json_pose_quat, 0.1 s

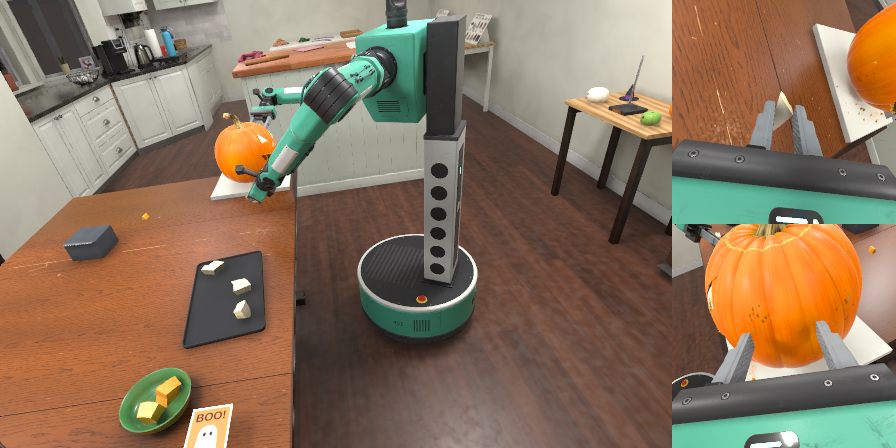R 710 67 975, -16 90 -42, 98 17 -2, 70. L 429 520 903, 76 -23 -60, 5 -91 42, 20. Base. Camera -405 1409 1489, 42 -73 -54, -89 -43 -12
{"right": {"position": [0.710, 0.067, 0.975], "rotation": [0.418, -0.544, -0.641, -0.343], "gripper": 0.070}, "left": {"position": [0.429, 0.520, 0.903], "rotation": [0.184, 0.888, 0.114, 0.404], "gripper": 0.020}, "base": [0.000, 0.000, 0.000]}

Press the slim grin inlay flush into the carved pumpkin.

{"right": {"position": [0.710, 0.068, 0.975], "rotation": [0.418, -0.544, -0.642, -0.343]}, "left": {"position": [0.440, 0.471, 0.909], "rotation": [0.208, 0.860, 0.107, 0.454], "gripper": 0.019}}
